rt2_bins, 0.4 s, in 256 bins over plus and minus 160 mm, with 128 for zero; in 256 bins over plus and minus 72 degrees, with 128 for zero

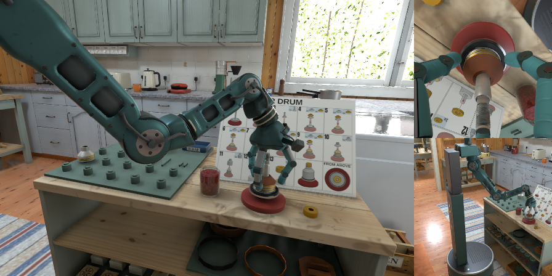R 473 -356 71, 0 0 -100, -33 94 0, 68, tips 0 -42 153, 36 21 153, -37 21 153. Base. Camera -102 -421 340, 89 37 -28, 39 -92 3

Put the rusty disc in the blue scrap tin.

0 128 128 128 128 128 128 157 128 132 128 124 125 128 132 125 128 128 128 128
